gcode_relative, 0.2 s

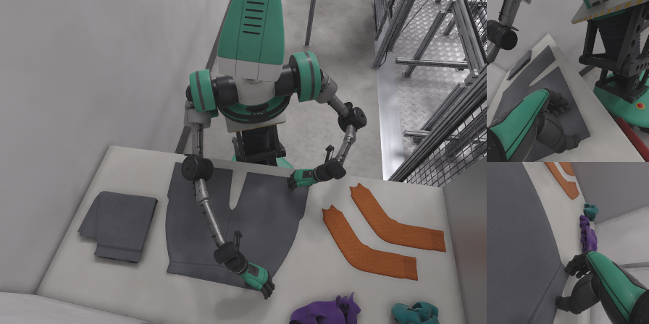R 742 -132 857, 39 -11 -91, 34 94 3, 51, tips 15 13 125, 21 79 126, 4 79 125, -12 80 122, -28 82 109. L 372 132 856, -1 0 -100, 35 94 -1, 50, tips 15 -14 124, 21 -78 126, 4 -79 125, -12 -80 122, -28 -82 109. Base. Camera 840 -117 1950, -50 2 -87, 17 98 -8

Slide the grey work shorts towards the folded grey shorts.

T1 G91 G1 X0.2 Y-2.0 Z-0.5 A0.0 B0.0 C0.0 S40.5
T1 M100 (thumb) -0.4 2.0 -0.1
T1 M100 (index) 0.0 -4.7 0.1
T1 M100 (middle) 0.0 -3.8 0.0
T1 M100 (ring) 0.0 -3.7 0.0
T1 M100 (little) 0.0 -4.7 0.1
T2 G91 G1 X-0.8 Y-1.8 Z0.3 A0.0 B0.0 C0.0 S40.1
T2 M100 (thumb) 0.0 -3.5 0.0
T2 M100 (index) 0.0 4.1 -0.1
T2 M100 (middle) -0.1 5.4 -0.2
T2 M100 (ring) 0.0 3.7 0.0
T2 M100 (little) 0.0 3.3 0.0
